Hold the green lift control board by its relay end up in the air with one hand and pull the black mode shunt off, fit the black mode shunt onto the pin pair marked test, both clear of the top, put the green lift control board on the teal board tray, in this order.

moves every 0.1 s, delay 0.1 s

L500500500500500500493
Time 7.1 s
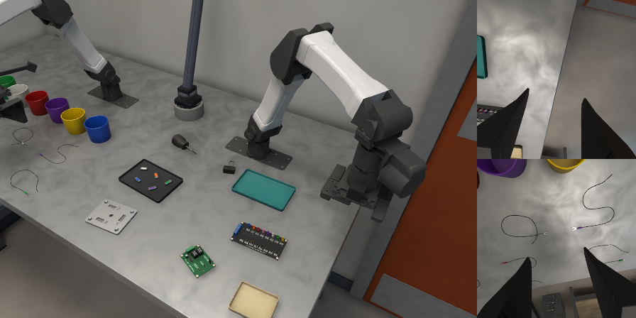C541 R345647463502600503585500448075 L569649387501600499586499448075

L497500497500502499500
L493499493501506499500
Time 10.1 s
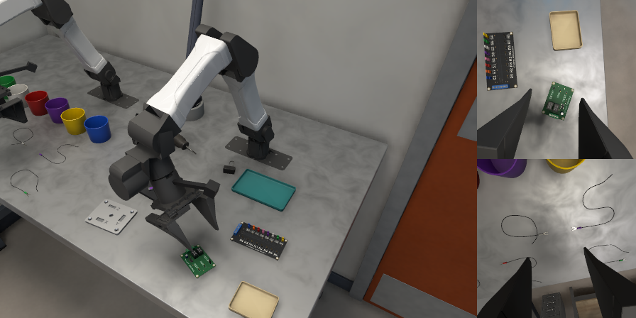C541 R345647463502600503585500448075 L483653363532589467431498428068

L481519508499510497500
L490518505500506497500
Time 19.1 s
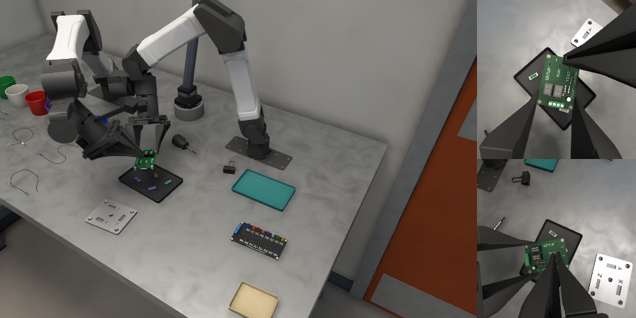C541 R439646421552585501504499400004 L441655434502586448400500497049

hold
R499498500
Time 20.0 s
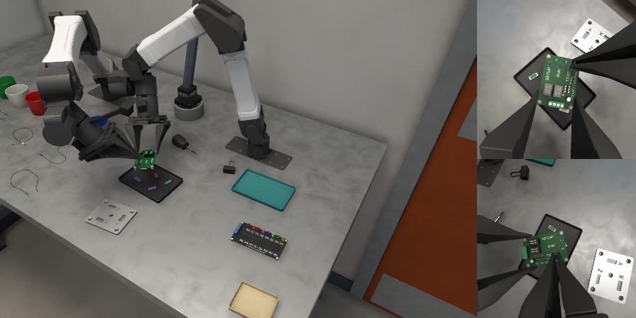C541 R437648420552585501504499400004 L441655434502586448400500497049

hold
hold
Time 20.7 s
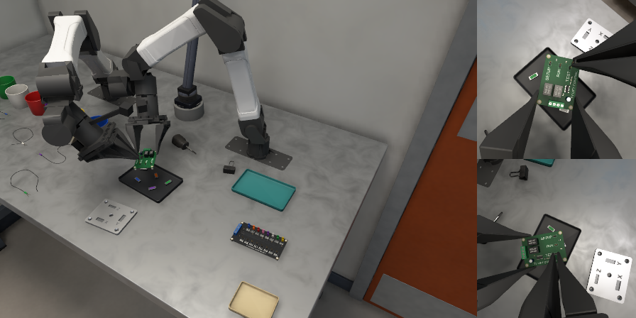C541 R437648420552585501504498400004 L441655434502586448400500497049

R499506500
R500506500
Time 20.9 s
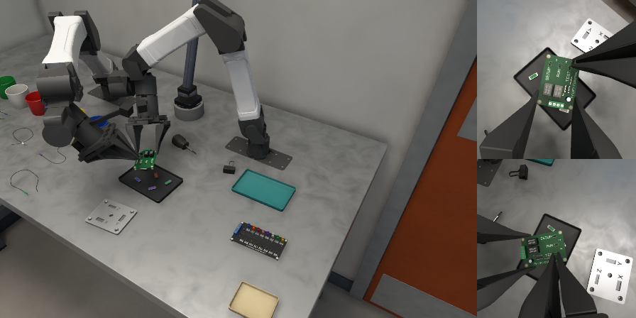C541 R437648420552585501504498400004 L441655434502586448400500497049

hold
R499502499
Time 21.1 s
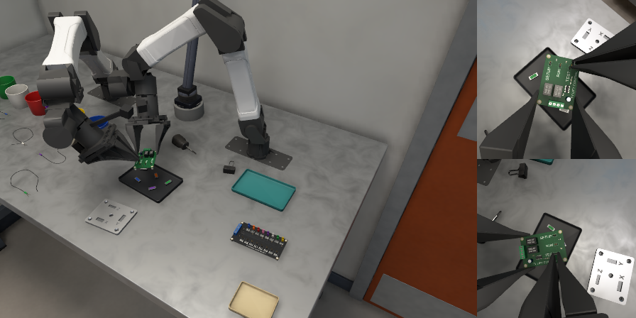C541 R437649420552585501504499400004 L441655434502586448400500497049

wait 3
R501506500
R501511501
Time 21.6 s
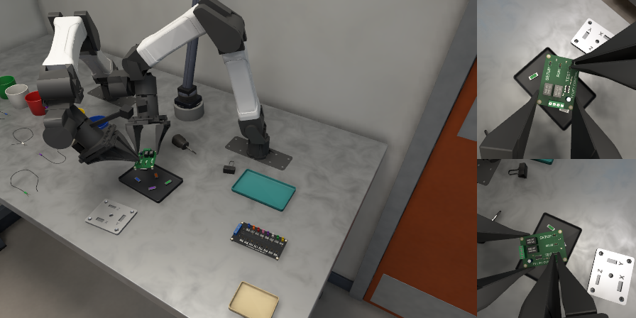C541 R437649420552585501504499400004 L441655434502586448400500497049

R499510501
hold
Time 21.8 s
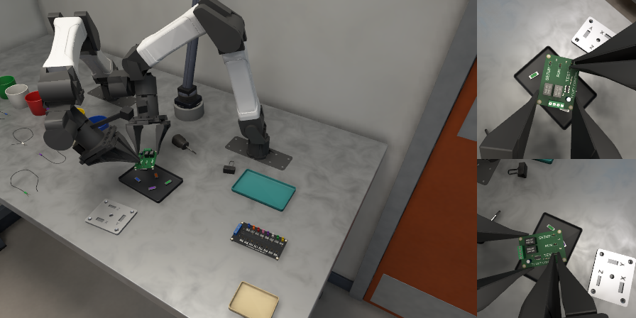C541 R438651421553585501505499400004 L441655434502587450400501496049

hold
R499506503
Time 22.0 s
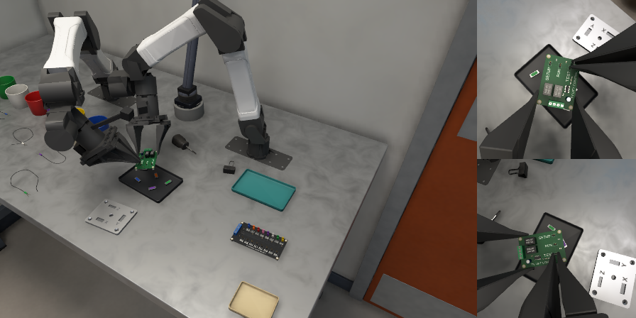C541 R438651421553585501504498400004 L441655434502587450400501496049

R499505505
R497505505
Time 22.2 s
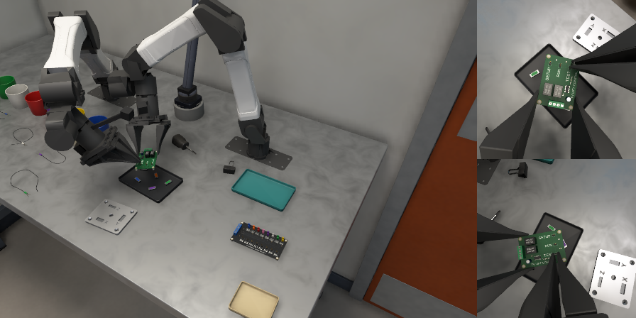C541 R438651421553585500505497400004 L441656434502587451400501496049

hold
hold
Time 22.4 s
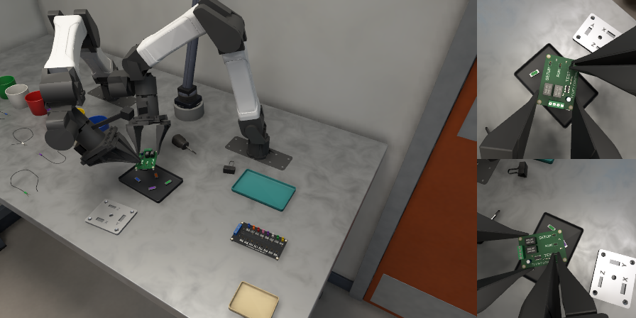C541 R437651421553585499504497400004 L441656435502587451400501496049

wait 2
R499511501504500501500
R500519499506500501500
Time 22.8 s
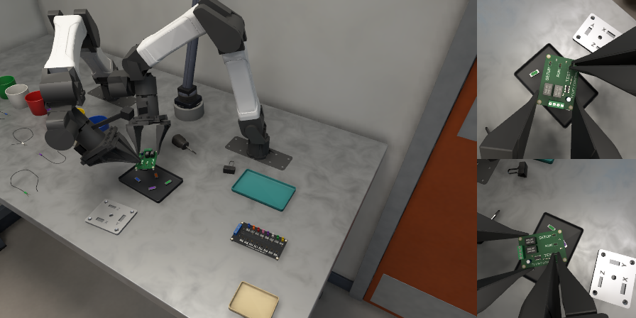C541 R437652421553585500504497400004 L441656435502587451400501496049

R500524498506500502500
R497528497505500503500
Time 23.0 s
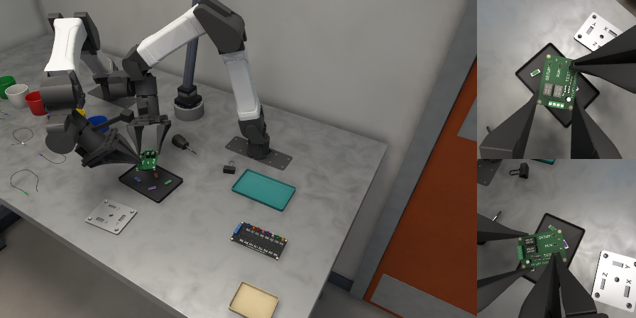C541 R438653421555584503505501400004 L441656435503587452400502496049

R495527497
R496525497503500504500
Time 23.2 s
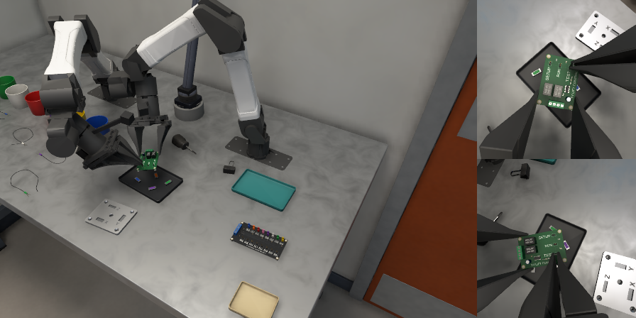C541 R438654421555583505505502400004 L442656435504588452400502496049

hold
hold
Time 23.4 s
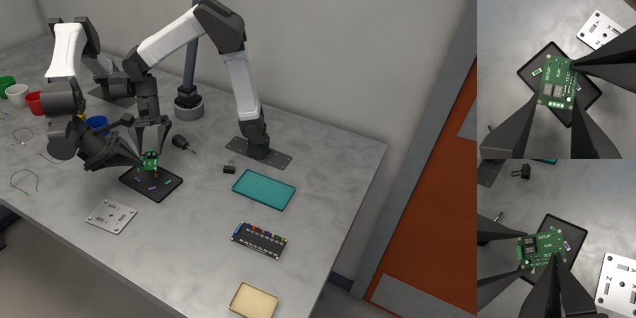C541 R439654421556583506505503400004 L442657435504588453400502496049

R494514497499501505500
R493507497497501505500
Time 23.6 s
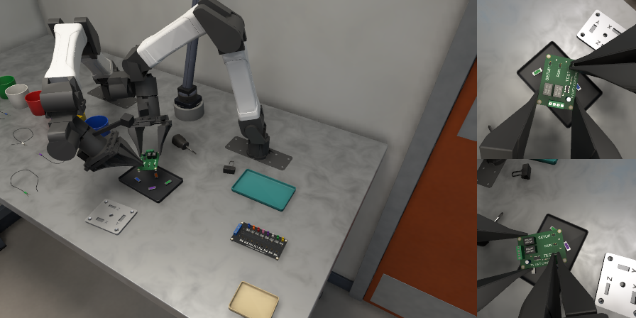C541 R439654421556583506505504400004 L442657435504588453400502496049

R494501497496501505500
R495497497496501504500
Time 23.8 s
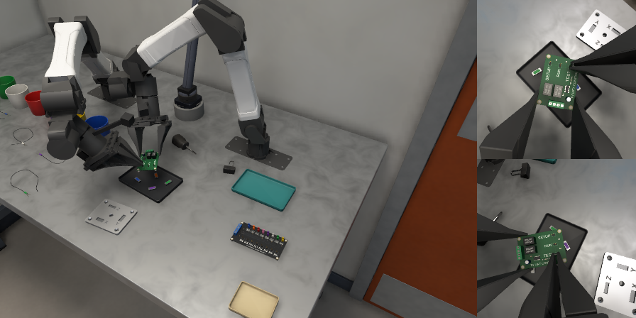C541 R438654421556583505505502400004 L442657435504588453400502496049

R494495496 L498494496495501501500
R496495497497500503500
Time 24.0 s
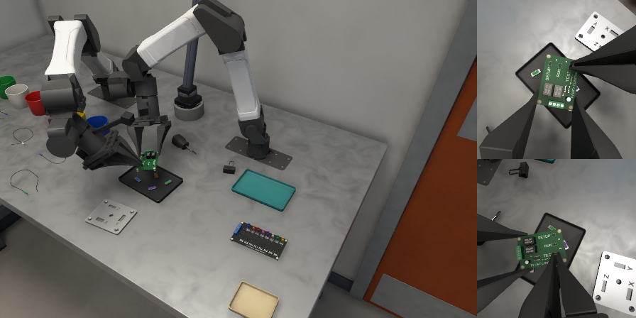C541 R438653421555584503504500400004 L441656435503587452400501496049

R496496498
R496497498
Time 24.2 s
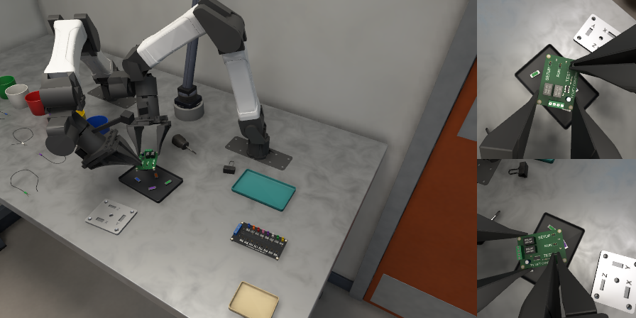C541 R438653420554584502505499400004 L441656434502587450400501496049

L500498498
hold
R497498498498501502512
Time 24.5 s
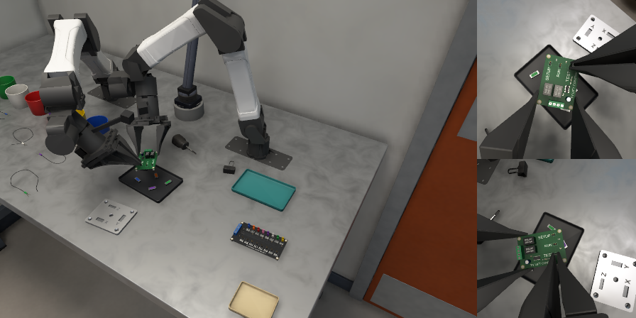C541 R438653420554584502505499400004 L441656434502587450400501496049

hold
hold
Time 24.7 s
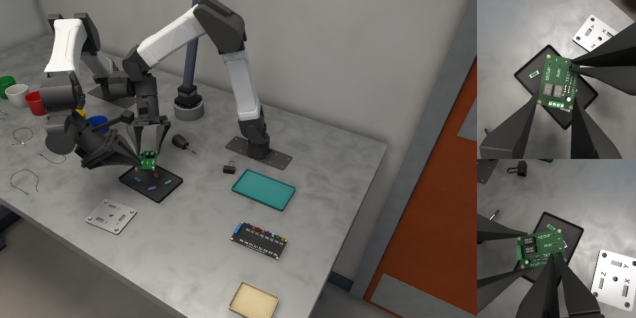C541 R438653420553585501504499400016 L441656434502587450400501496049

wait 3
R498493499
R495488498
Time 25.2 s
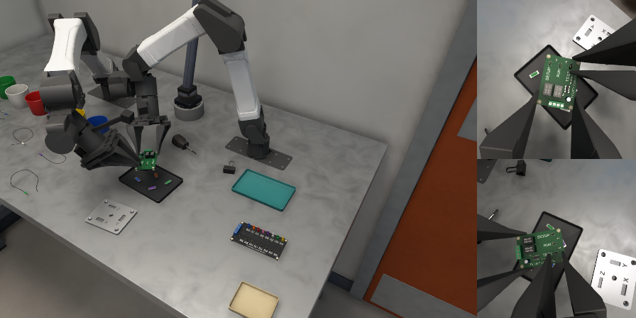C541 R437653420553585501504498400016 L441656434502587450400501496049

R483481494498500501500
R469479490497500501500 L501498497
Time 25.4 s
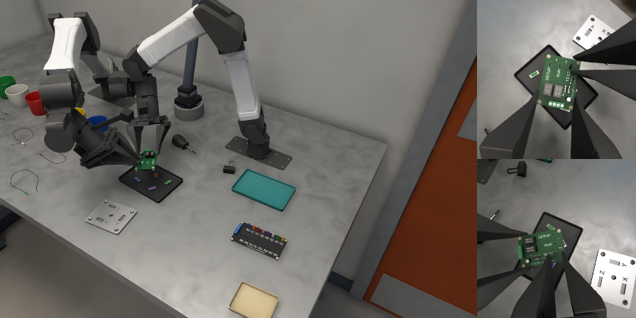C541 R437651420553585501504499400016 L441656434502587450400501496049

R458486488496500501500 L508496491499497500500
R454497489496500501500 L516493484499494500500
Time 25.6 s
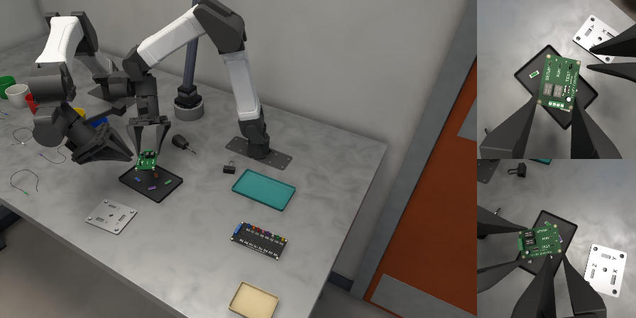C541 R432646418553585499504496400016 L441656434502587450400501496049

R451503491496500501500 L528490475499488500500
R452503492495500501500 L537490470499485500500
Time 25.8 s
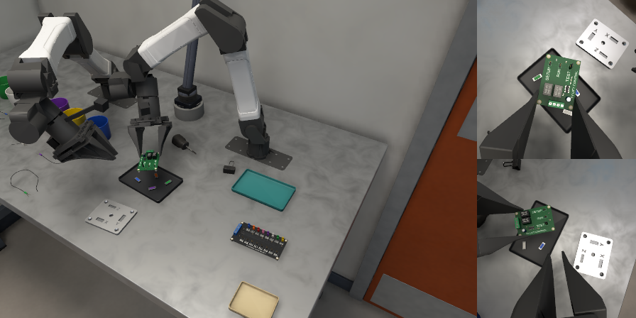C541 R423644416552585496504493400016 L444655431505587450400501493049

R458502494495500501500 L544489468499483500500
R467501495495500501500 L547489470499482500500
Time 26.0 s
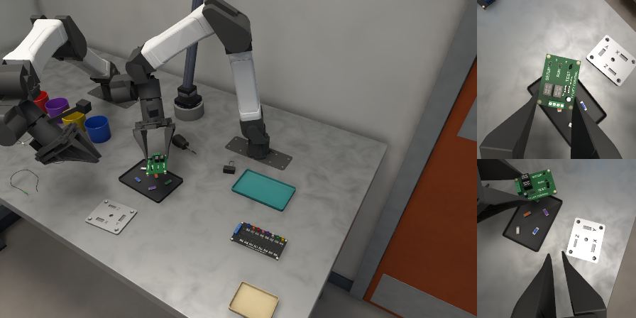C541 R413645415552585494504490401016 L451653426510586451402501483049

R475501496496500501500 L549491473499482500500
R484501498497500501500 L549494477500482500500
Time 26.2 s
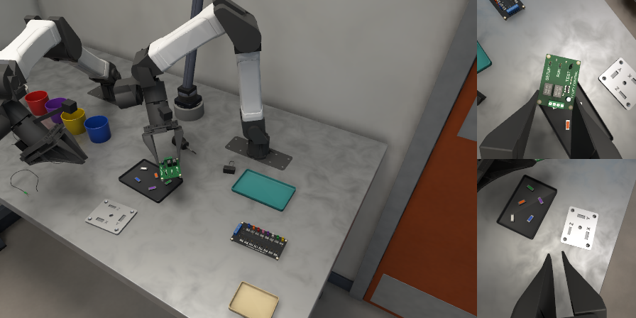C541 R407645414551585491504487401016 L460651419516586452404501471049

R491502499 L551497481500481500500
L552500485500481500500
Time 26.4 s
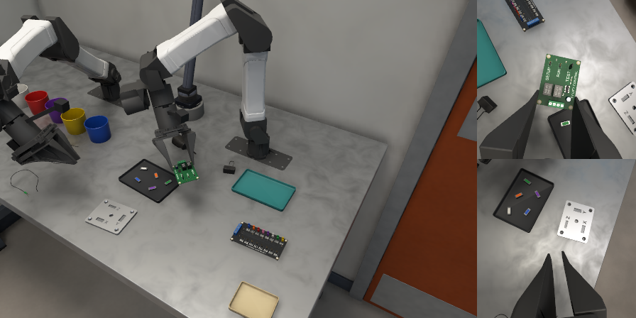C541 R403645413551585489504484401016 L469650415521586454409501459049

L554502489500481500500
L553502492500481500500
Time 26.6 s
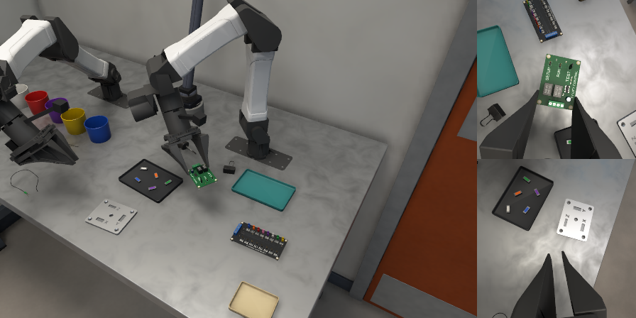C541 R402645413551585488504484401016 L479650411527586457415501448049

L552503497500481500500
L551506503500481500500
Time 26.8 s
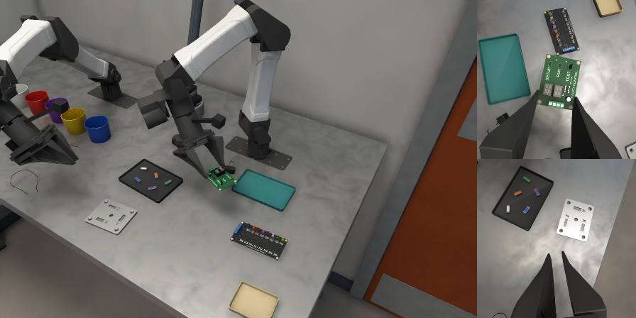C541 R403645413551585488504484401016 L489650409532586461422501437049

L550511509500481500500
L546515512500482500500
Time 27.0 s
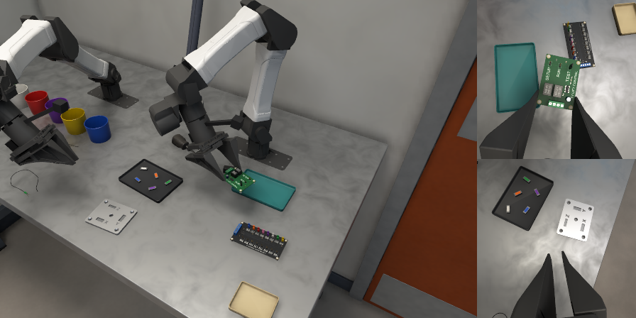C541 R403645413551585488504484401016 L497651409536586464428500430049

L538518511500485500500
L527519509500488501500
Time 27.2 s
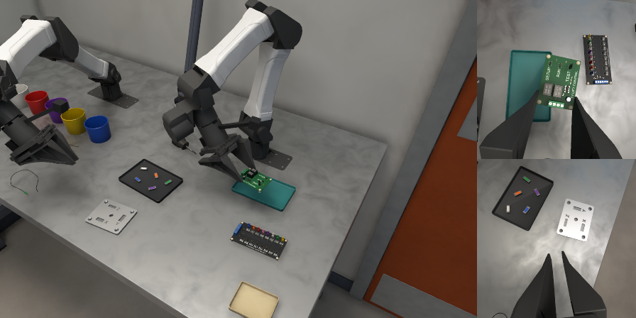C541 R403645413551585488504484401016 L509654412541586470440501420049

L515518507
L508514505500496501500
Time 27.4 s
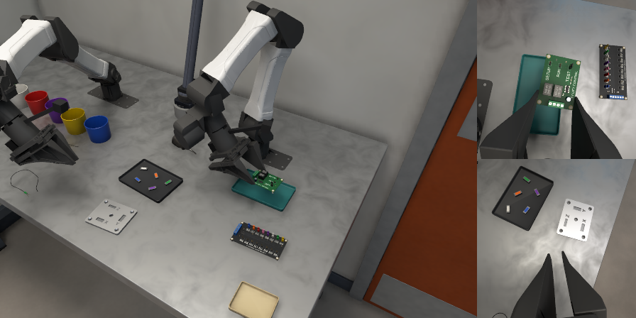C541 R403645413551585488504484401016 L514658413543586474447501415049

L503508502
hold
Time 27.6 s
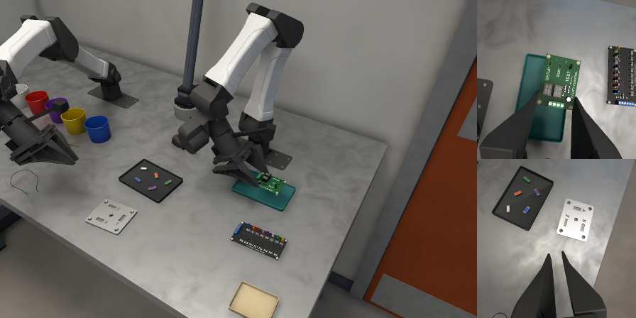C541 R403645413551585488504484401016 L516660414543586475449501414049

hold
hold
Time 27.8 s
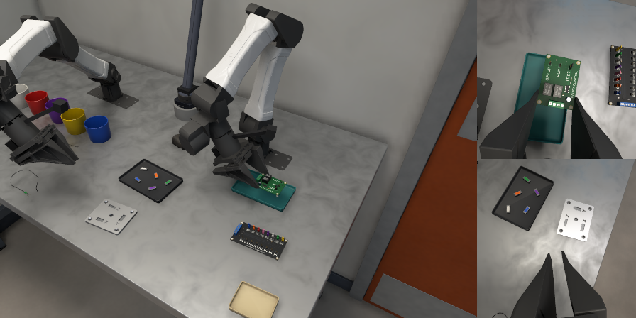C541 R403645413551585488504484401016 L516661414543587475449500414049

L504504505500498500500
L506507509499498501500
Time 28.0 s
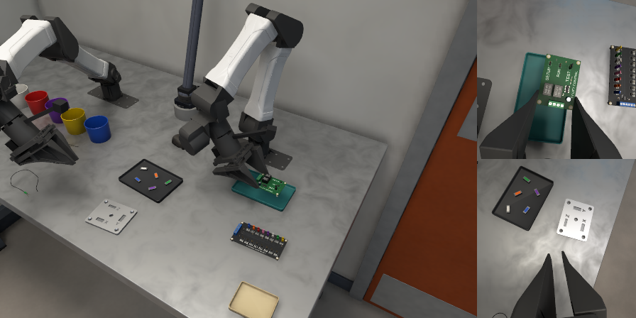C541 R403645413551585488504484401016 L516661414543587475449500414049

L507511510499497501500
L504514508
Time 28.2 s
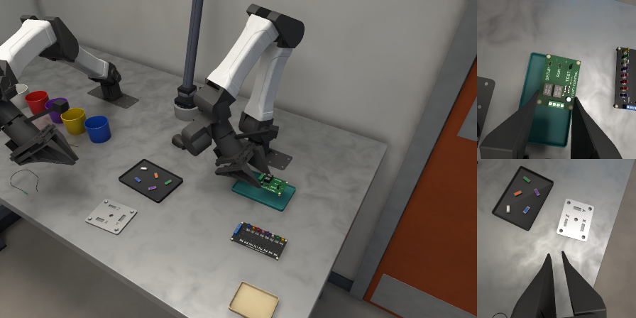C541 R403645413551585488504484401016 L518663416543587475451499413049

L502517505500499501500
L502519504
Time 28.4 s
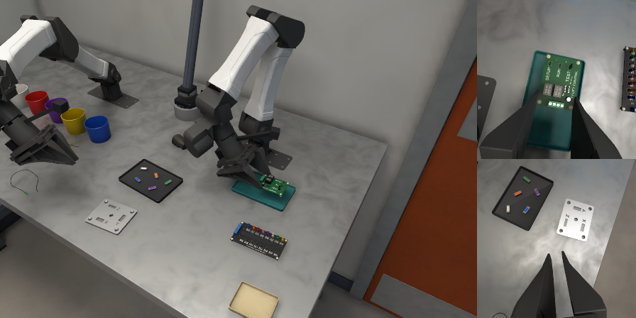C541 R403645413551585488504484401016 L518666418543587476452499412049

L501517502
L501512501
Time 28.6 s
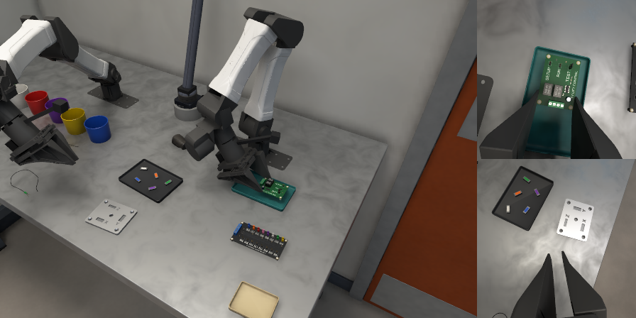C541 R403645413551585488504484401016 L519670418542587476452499412049

L500508500
L501506501
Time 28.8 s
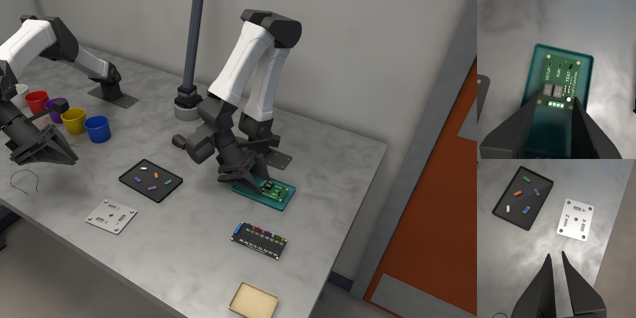C541 R403645413551585488504484401016 L518672418542587476452499412049

hold
hold
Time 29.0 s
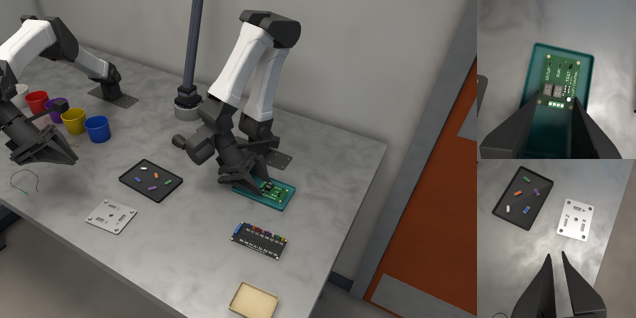C541 R403645413551585488504484401016 L519672418543587475452498412049

hold
L500502502500500500510
L500502502500500500509
